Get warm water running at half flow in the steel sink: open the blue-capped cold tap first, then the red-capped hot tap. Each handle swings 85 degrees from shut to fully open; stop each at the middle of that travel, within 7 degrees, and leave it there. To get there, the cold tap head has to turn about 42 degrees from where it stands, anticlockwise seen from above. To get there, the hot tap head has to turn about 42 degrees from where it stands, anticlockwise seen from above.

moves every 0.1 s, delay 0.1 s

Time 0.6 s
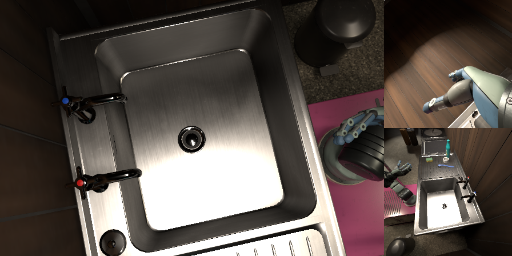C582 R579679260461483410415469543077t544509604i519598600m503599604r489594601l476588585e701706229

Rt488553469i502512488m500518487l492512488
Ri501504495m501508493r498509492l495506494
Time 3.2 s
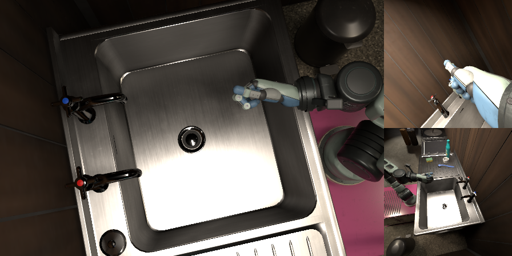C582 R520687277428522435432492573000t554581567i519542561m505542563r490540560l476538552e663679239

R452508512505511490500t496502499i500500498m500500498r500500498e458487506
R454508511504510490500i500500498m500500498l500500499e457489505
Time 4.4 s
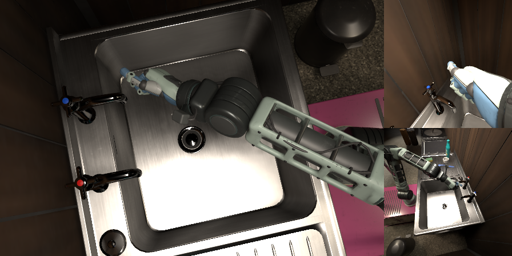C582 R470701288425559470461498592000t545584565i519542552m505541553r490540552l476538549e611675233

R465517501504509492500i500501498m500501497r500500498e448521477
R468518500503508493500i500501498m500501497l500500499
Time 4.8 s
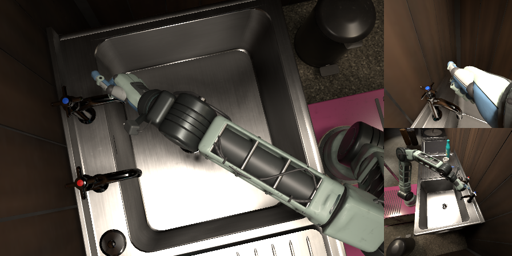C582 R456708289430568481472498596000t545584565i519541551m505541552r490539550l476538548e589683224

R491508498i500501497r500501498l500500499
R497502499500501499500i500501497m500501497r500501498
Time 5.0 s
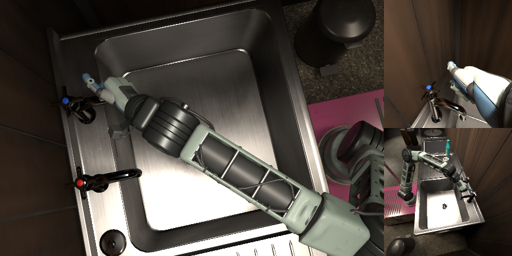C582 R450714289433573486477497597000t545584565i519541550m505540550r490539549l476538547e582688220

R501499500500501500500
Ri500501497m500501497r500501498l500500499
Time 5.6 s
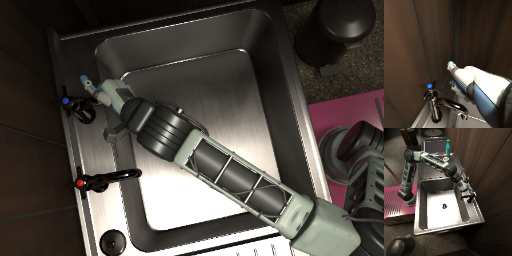C582 R449715289433573488478496598000t545584565i519539547m505539548r490538548l476538546e581689219

Rr500501498
Rm500501497r500501498l500500499
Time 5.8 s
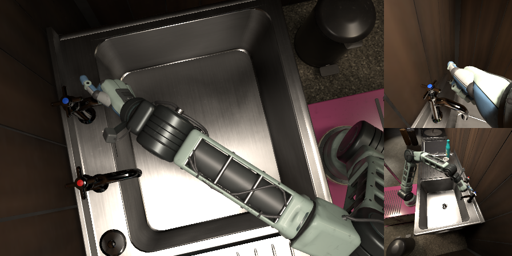C582 R449714289433573488478496598000t545584565i519539547m505538546r489538547l475538545e581689219

Rr500501498
Rr500501498
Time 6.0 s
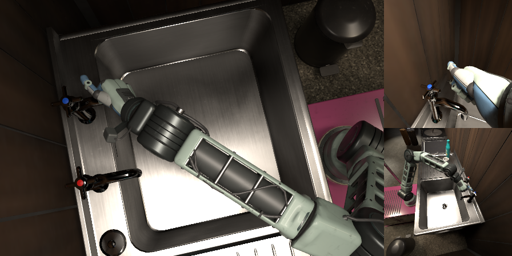C582 R449714289433573488478496598000t545584565i519539547m505538545r490538547l475538545e581689219

Rr500501498l500500499
R498502498r500501498
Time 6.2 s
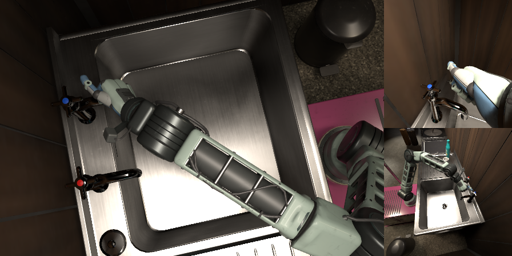C582 R449714289433573488478496598000t545584565i519539547m505538544r490538546l475538545e581689219

R493507496r500501498
R488513494r500501498l500500499
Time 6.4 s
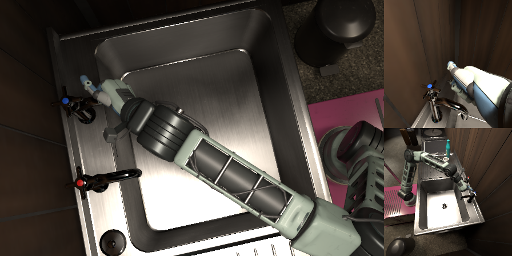C582 R449715288433573488478496598000t545584565i519539547m505538544r490537545l475538544e580690219

R485516492r500501498
R483518491r500501498
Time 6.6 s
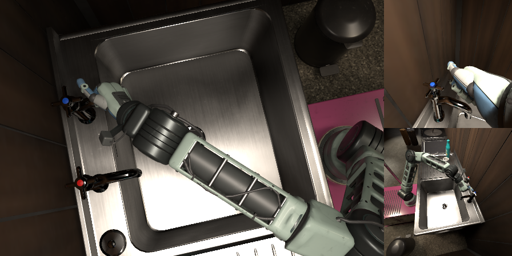C582 R446718287433573488478496598000t545584565i519539547m505538544r490537545l475538544e578691218

R485516493r500501498
R487513495r500501498l500500499
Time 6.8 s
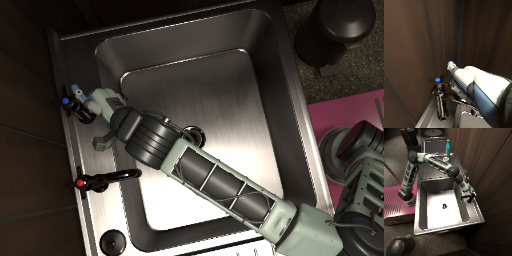C582 R442722286433573488478497598000t545584565i519539547m505538544r490537544l475538544e574694217

R490511497
R493508500500499500500r500501498
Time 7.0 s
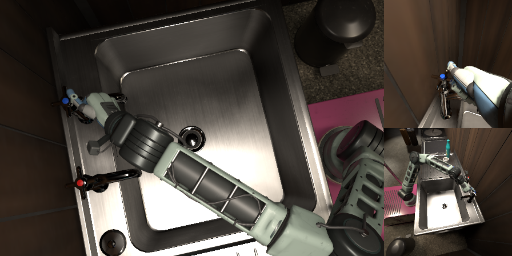C582 R440725284433573488478497598000t545584565i519539547m505538544r490536544l475538543e572696216

R496504504500498500500
R498502508500496500500r499501498l500500499
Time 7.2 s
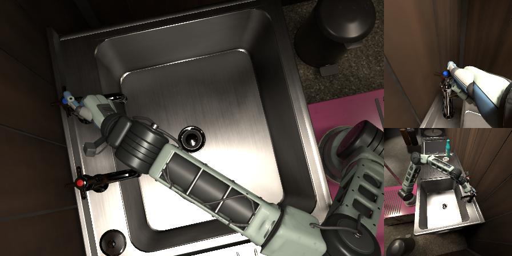C582 R437728284433573487478497597000t545584565i519539547m505538544r490536543l475537543e570697216

R500500509500493500500r499501498
R501499510500491500500
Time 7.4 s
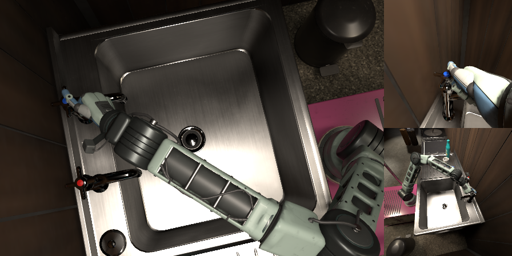C582 R436729285433573486476497597000t545584565i519539547m505538544r490536542l475537543e570695219

R501499510500490500500r500501498
R500499511500490500500r500501498
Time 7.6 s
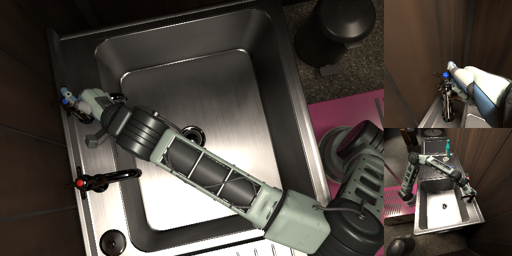C582 R436729287435573481468496595000t545584565i519539546m505537543r489536541l475537542e572691224

R499499511500491500500l500500499
R499498508499494500500r500501498
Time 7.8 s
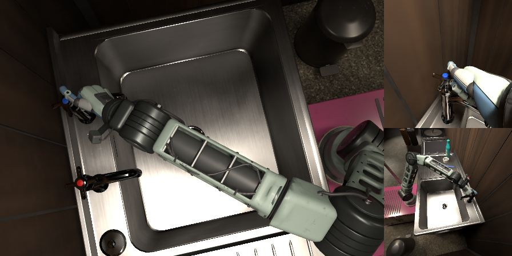C582 R436729288436573477462496592000t545584565i519538545m505537543r489536540l475537542e573687231

hold
hold
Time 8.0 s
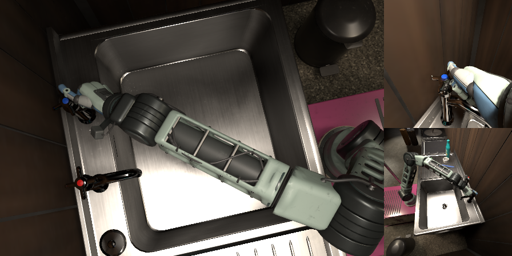C582 R436729289437573474458496591000t545584565i519538545m505537543r489535540l475537542e574685235

hold
hold
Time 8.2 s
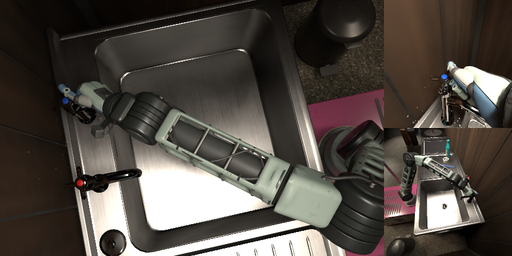C582 R436729289437573474458496590000t545584565i519538545m505537543r489535539l475537541e574685235

hold
R500499504l500500499
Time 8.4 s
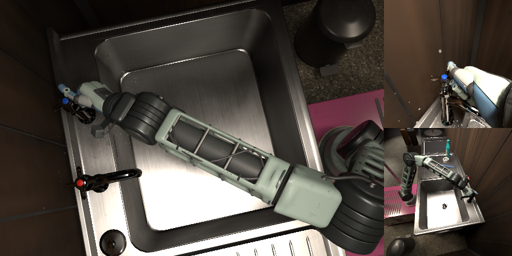C582 R436729289437573474458496590000t545584565i519538545m505537543r489535539l475537541e574685235

R499499506500495499500
R498499509500491499500
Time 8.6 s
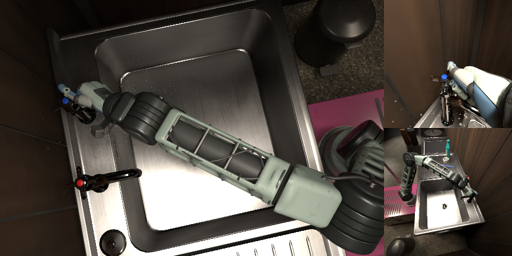C582 R436729289437573474458496590000t545584565i519538545m505537543r489535539l475537541e575685235

R497499509499490500500
R497499507499491500500
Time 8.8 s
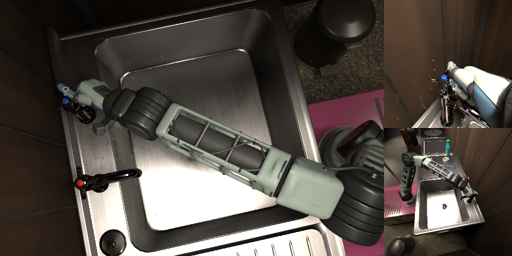C582 R436729290439573471452495588000t545584565i519538544m505537544r489535539l475536541e575683241

R498498505
R498498504499498499500l500501499
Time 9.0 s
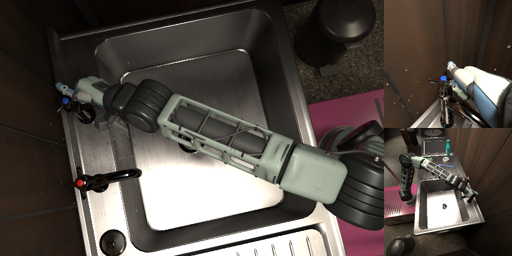C582 R436729290440573467447495584000t545584565i519538544m505537544r489535539l475536541e576681246

R499499503
hold
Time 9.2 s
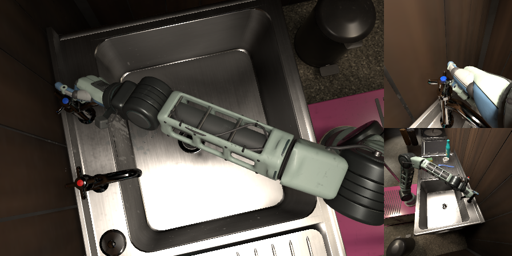C582 R436729290441573466446495584000t545584565i519538544m505537544r489535539l475536541e576681247

R500499503
R504497503e501500499
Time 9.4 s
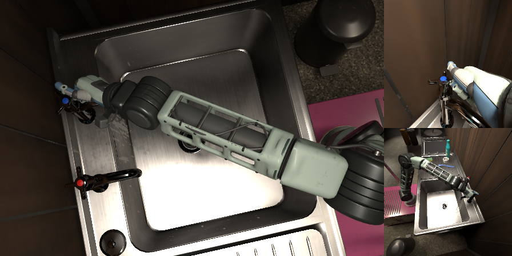C582 R436729291441573466446495584000t545584565i519538544m505537544r489535539l476536540e576681248

R509494503e505498498
R515489505e510496498
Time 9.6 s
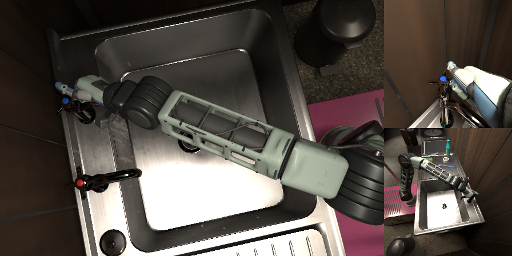C582 R436728291441573466446495584000t545584565i519538545m505537544r489535539l476536540e577681247

R519483505
R520481495499502500500i501501499m499501500r500501501l500500501
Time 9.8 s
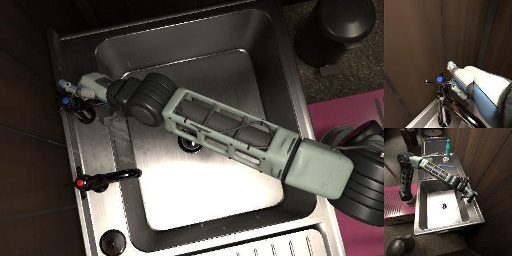C582 R439726292441573465445496584000t545584565i519539547m505537544r489535539l476536540e579680247

R521482484499505500500
R519487469500508499500m500502499r500501499l500501499
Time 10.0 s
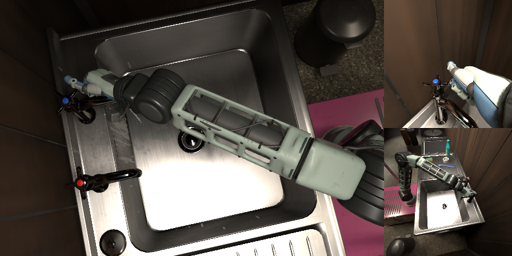C582 R443722291441573465446496584000t545584565i519539547m505537544r489535539l476536540e583678245

R517491458500510499500i500502499m500502499r500502498
R515494450500510500500
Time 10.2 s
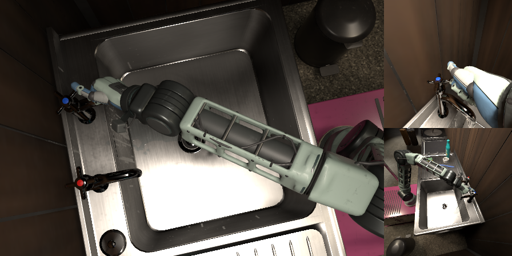C582 R447719285439573469451497587000t545584565i520539547m504537545r489535540l476536541e587679237

R515494447500511500500
R514496444500511500500
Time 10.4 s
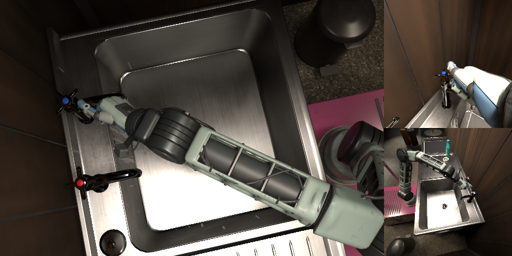C582 R450718275437573473458497591000t545584565i519539547m504537544r490535539l476536540e590683224

R512498444500511500500
R508501451500509500500
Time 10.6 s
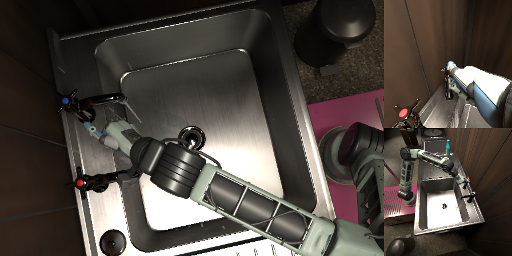C582 R453717263435573479466497594000t545584565i519539547m504537544r490535539l476536540e592691209

R504503458501507500500
R501505469500505500500
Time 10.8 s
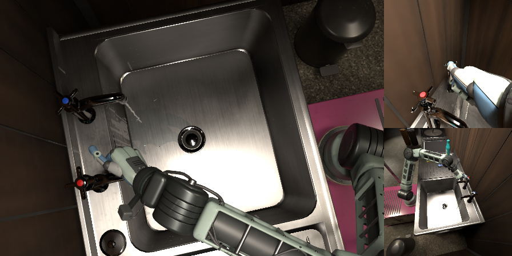C582 R455718252434573484473497596000t545584565i519539547m504537544r490535539l476536540e593699198

R499506477500503500500
R499503489
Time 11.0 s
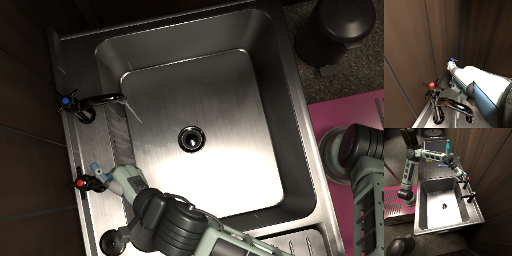C582 R455719245433573487477496597000t545584565i519539547m504537544r490535539l476536540e593704192

hold
R501499501
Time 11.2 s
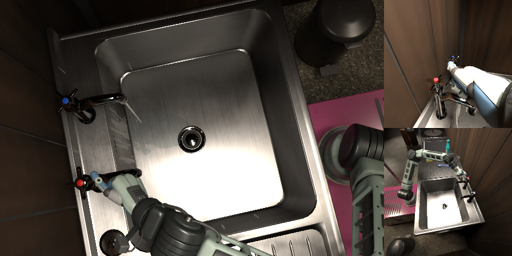C582 R455720242433573488478496597000t545584565i519539547m504537544r490535539l476536540e592707189

hold
hold
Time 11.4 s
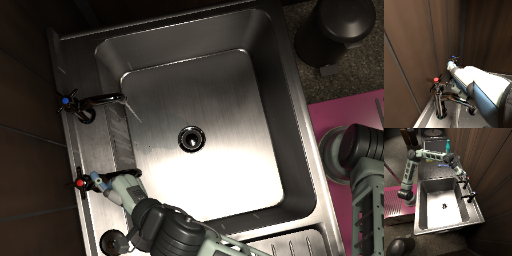C582 R455720242433573488478496597000t545584565i519539547m504537544r490535539l476536540e592707189

hold
hold
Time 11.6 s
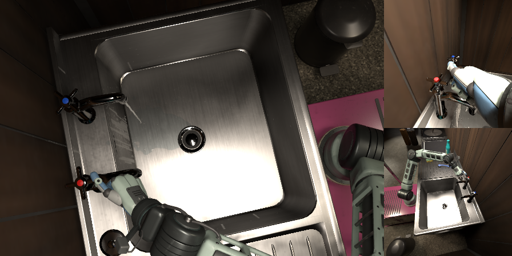C582 R455721242433573488478496597000t545584565i519539547m504537544r490535539l476536540e592707189

hold
R501499502
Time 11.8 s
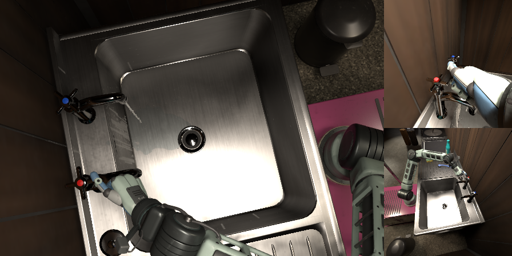C582 R455721242433573488478496597000t545584565i519539547m504537544r490535539l476536540e592707190

hold
hold
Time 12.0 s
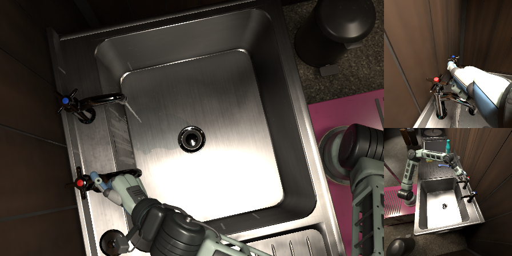C582 R455721242433573488478496597000t545584565i519539547m504537544r490535539l476536540e592707190

R501498500
R498500500
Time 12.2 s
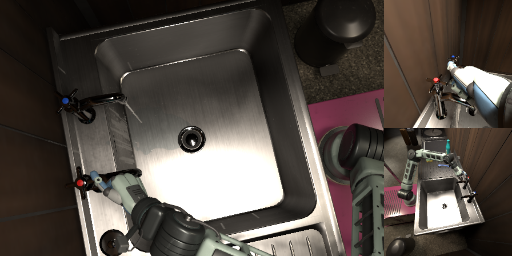C582 R454721242433573488478496597000t545584565i519539547m504537544r490535539l476536540e592707190

R494505499
R489511499
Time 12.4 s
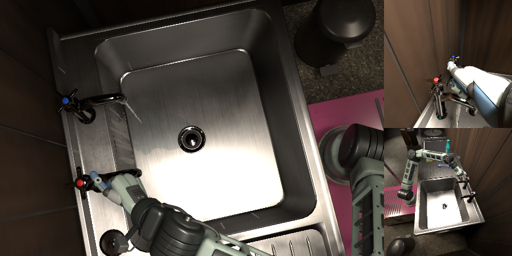C582 R454721242433573488478496597000t545584565i519539547m504537544r490535539l476536540e592707190

R485514499
R485514499
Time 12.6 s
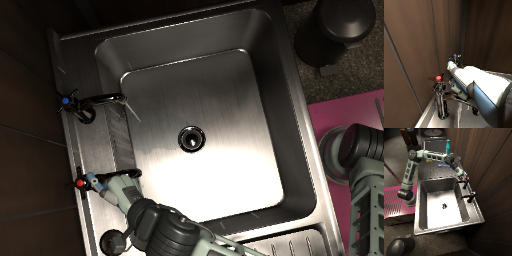C582 R451724241433573488478496597000t545584565i519539547m504537544r490535539l476536540e590708189

R488512499
R492509501500499500500
